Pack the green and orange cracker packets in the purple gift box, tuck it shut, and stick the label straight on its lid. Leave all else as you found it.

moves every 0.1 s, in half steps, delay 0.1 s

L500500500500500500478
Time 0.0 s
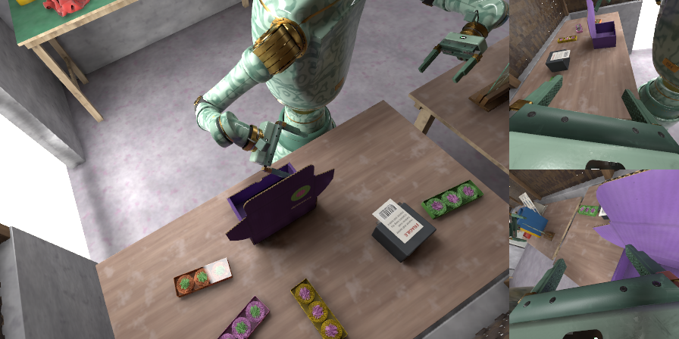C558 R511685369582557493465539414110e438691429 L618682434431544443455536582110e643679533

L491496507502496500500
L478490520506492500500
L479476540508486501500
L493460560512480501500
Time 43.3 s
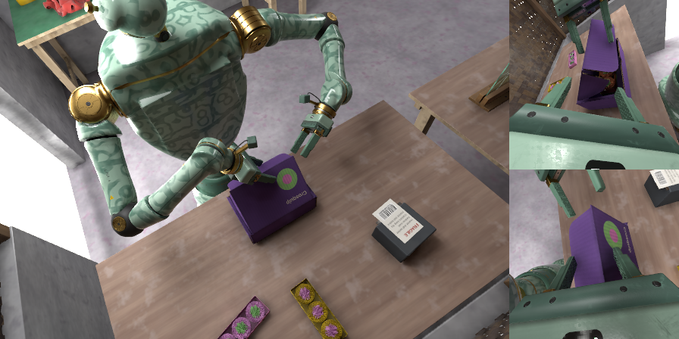C558 R486702368557580519550486414068e394685329 L512700383441541430470569566065e541674494

L542510423526506500460e527540394
L541512419528508498474e528528378
L545512413530508496500
L548512410530508496500
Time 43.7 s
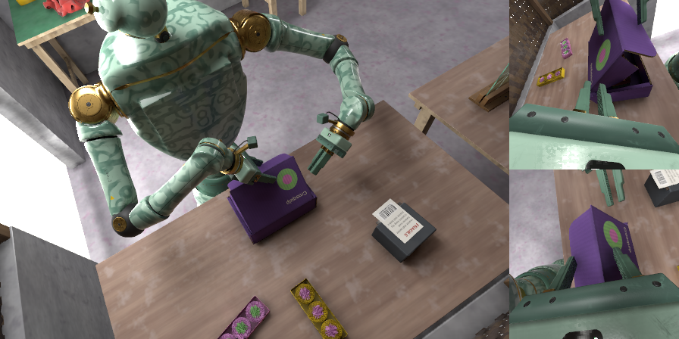C558 R487702368557580520550486414068e395685329 L521703366437553443474554580014e547681473

L541516411530508496500
L529520414532508497500
L502530422534508497500
L473544436535508495500
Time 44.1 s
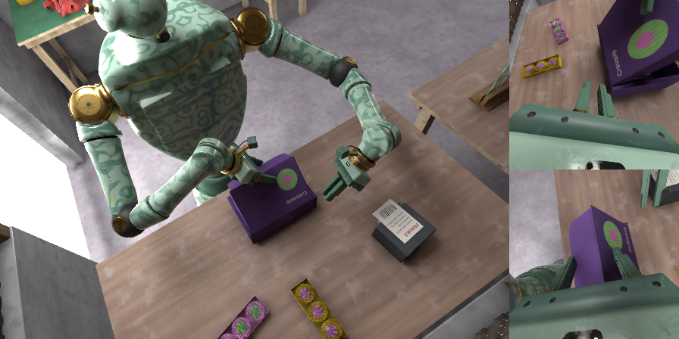C558 R487702368557580520550486414068e395685329 L528707347434565462480533592014e549678442

L446554449532508497500
L431558460530508496500
L426556470526508496500
L429550480522506498500
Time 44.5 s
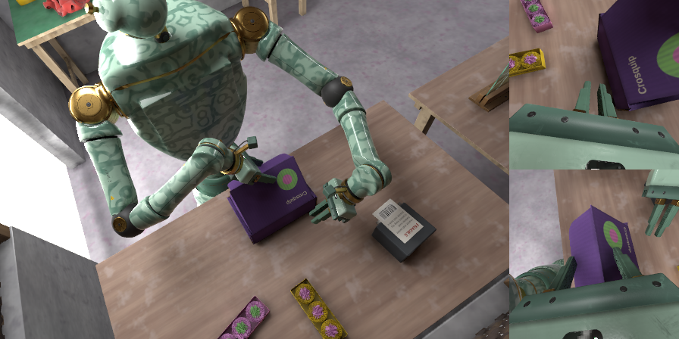C558 R487702368557580520550486414068e395685329 L516719337433573484487510599014e542676419

L440534495516504499500
L455518508
R500508498496500498500 L467508515
R502516498492500495500 L474506518
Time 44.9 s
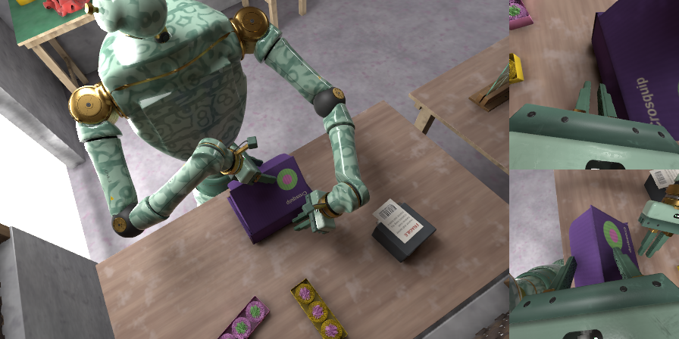C558 R487702367557580519550486414068e395685329 L504726336434574493490500599014e535678411

R504522494492500495500 L483502511
R507526491494502498500
R507528489
R507526489
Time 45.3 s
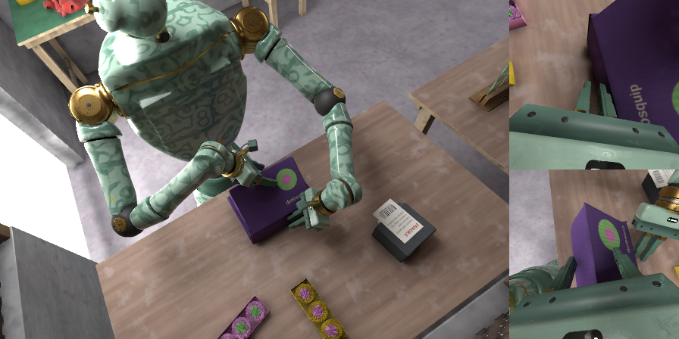C558 R487707366559579516549481415068e393687330 L501726338434574493489500599014e536680414

R505526492500500500500
R502528494
R500530498
R498530504
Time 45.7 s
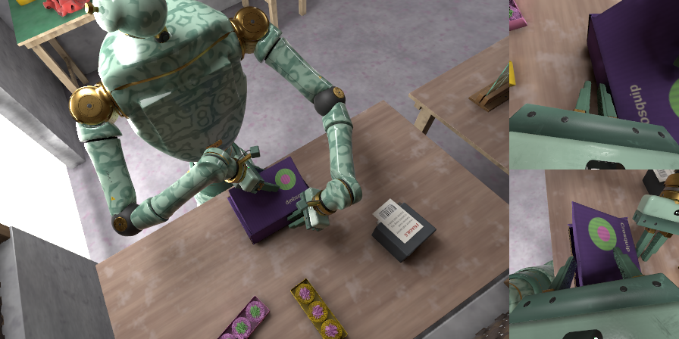C558 R488713365559579516549480415069e391689332 L501726338434574492489501599014e536680414

R495528508502500502500
R495526510506500504500
R498518506
R500510504
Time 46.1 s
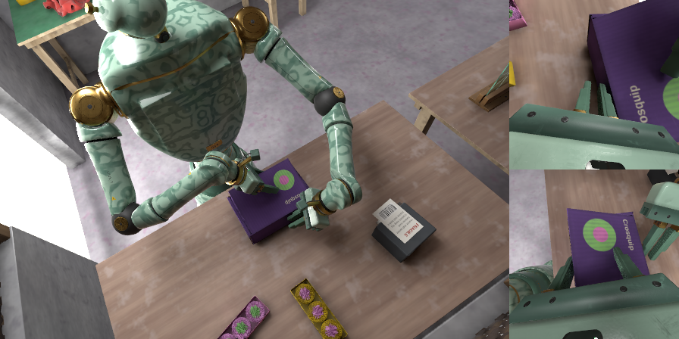C558 R487717366559579517549482415069e390692333 L501726338434574493489501599014e536680414

R500506502504500502500
hold
hold
hold
R497504508506500504523
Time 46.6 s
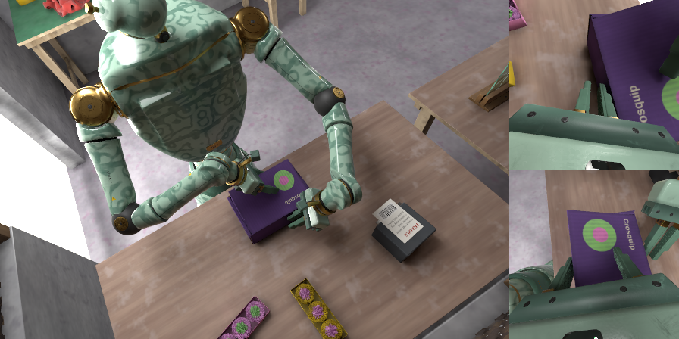C558 R487718366559579517549482415069e389692334 L501726338434574493489500599014e536680414

R493504513507500507500
R491504517509500507500
R491502515508500505500
R493512511506500504500
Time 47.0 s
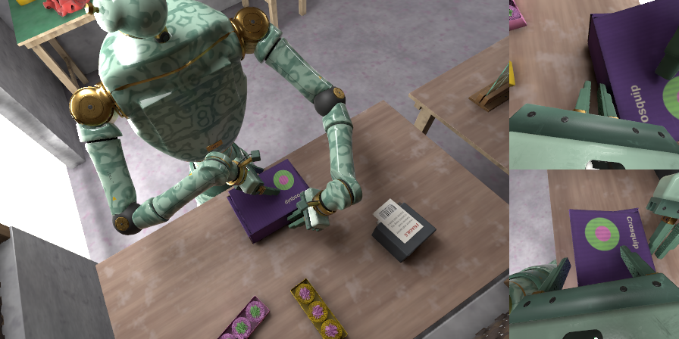C558 R486718368556580520549486414092e390693334 L501726338433574493489500599014e536680414

R498520506
R500522504
R500518502
R500516500
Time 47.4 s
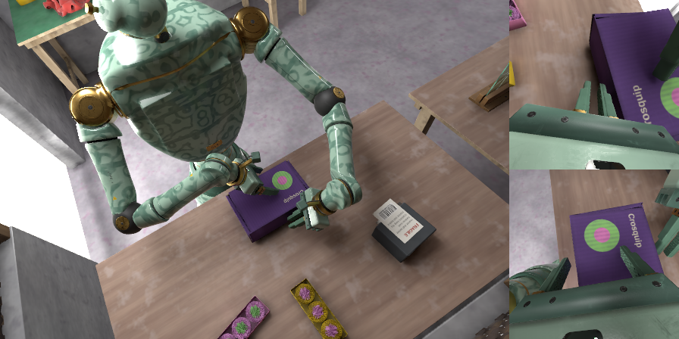C558 R485721369555581522550489414092e389694335 L501726338434574493489500599014e536680414

R500516500
R500514500
R500516502
hold
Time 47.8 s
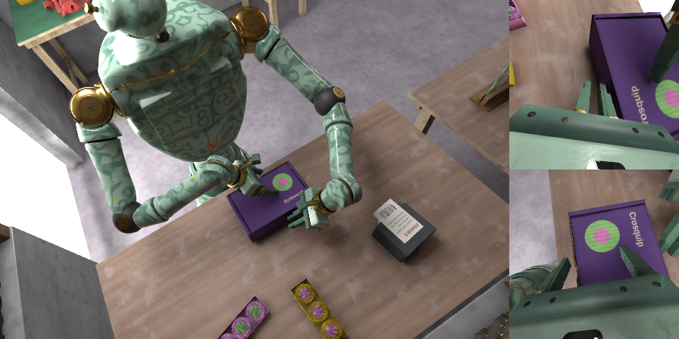C558 R485723369556580522550488414092e388695336 L501726338434574493489500599014e536680414

hold
hold
R500494502e506500502 L517484493
R498474498506500504460 L531466488
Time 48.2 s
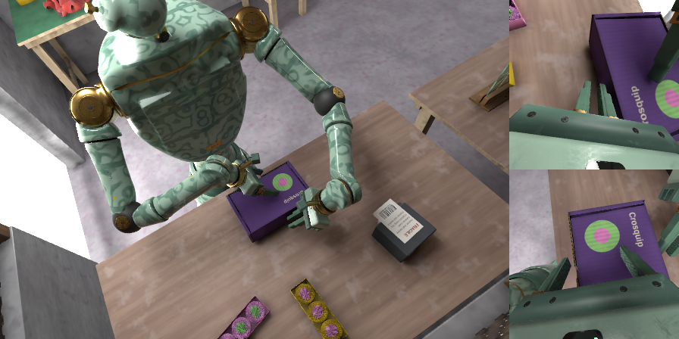C558 R485723369557580520550487414092e388695336 L501726338434574493489500599014e536680414

R495450484504500500460 L544440500e520470502
R489444463504498498460 L551424516498496502531e532472521
R483458436506498498473 L558432521491488509500
R479472412506498498500 L563454517485482517500
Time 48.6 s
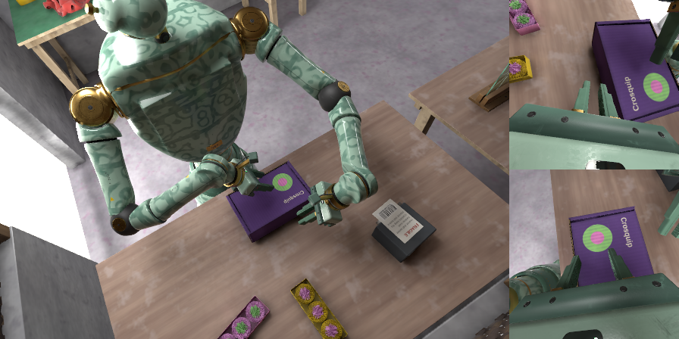C558 R484715365556580523550490414046e388692333 L510715338433574491488501599032e540674415

R476480402508498497500 L559478511480478522500
R476482402508498497500 L552490506480476522500
R476484402506500497500 L548496504480474522500
R476482402506500495500 L548496504482474525500
